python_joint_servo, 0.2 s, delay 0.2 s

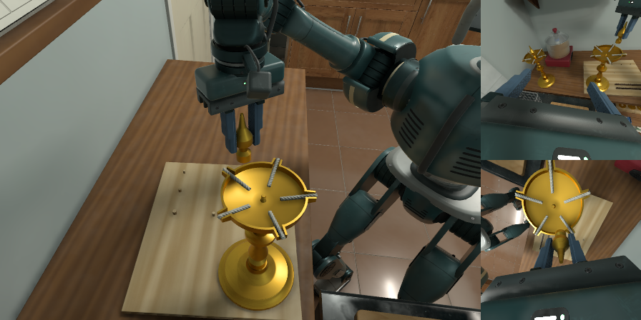R joints 125 28 -96 69 -61 106 -35, 501 -163 338, 1 9 -100, 98 -18 -1, 29. L joints 80 63 -16 131 -93 87 13, 385 218 419, 82 -44 -37, -56 -74 -37, 110. Torso joints 319. Base. Camera 740 126 667, -45 -55 -70, -79 62 1
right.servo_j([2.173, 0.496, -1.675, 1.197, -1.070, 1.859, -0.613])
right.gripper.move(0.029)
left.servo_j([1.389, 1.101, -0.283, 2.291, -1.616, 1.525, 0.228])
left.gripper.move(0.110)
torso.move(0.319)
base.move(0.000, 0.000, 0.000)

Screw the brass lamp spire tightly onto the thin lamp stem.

right.servo_j([2.170, 0.340, -1.745, 1.102, -1.084, 1.869, -0.955])
right.gripper.move(0.000)
left.servo_j([1.381, 1.105, -0.278, 2.294, -1.615, 1.520, 0.227])
torso.move(0.320)
